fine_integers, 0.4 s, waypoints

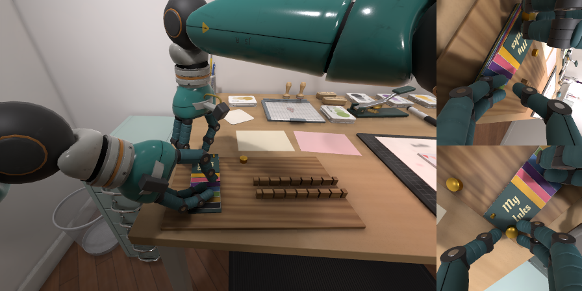R 523 36 46, 1 0 -100, -70 71 -1, 20, tips 0 -19 145, 12 18 146, -12 18 146. L 424 16 43, 39 -66 -64, 42 -50 76, 8, tips 0 13 145, 12 -12 147, -12 -12 147. Base. Head -1 35. Camera 195 -2 286, 82 -1 -57, -2 -100 0
52324,3567,4573,-11875,29034,-78,2012,0,-1929,14499,1152,1812,14626,-1151,1775,14611,42429,1601,4298,21643,7196,2184,813,0,1329,14523,1151,-1192,14668,-1152,-1197,14666,0,0,0,-174,6095

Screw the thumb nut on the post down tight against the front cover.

52373,3876,4534,-22701,21677,-47,2034,0,-1922,14499,1151,1874,14624,-1152,1710,14619,42420,1624,4079,21634,7205,2163,1055,0,1339,14501,1151,-1746,14817,-1151,-1261,14632,-23,-18,1,-180,6089
